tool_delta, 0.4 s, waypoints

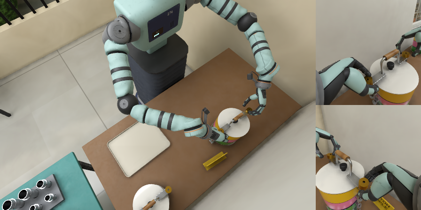R 244 817 237, 36 84 42, 76 0 -64, 34, tips 13 16 104, 17 63 106, 3 63 105. L 392 809 348, -50 83 -23, -40 2 92, 31, tips 13 -16 104, 13 -55 103, 6 -64 106. Base. Camera 1020, -5 90 43, 100 6 0

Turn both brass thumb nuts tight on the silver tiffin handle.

R500501502500500500499t500500500i500500500m500501500 L490501505499499498509t500500500i496481502m498502499 B500500500
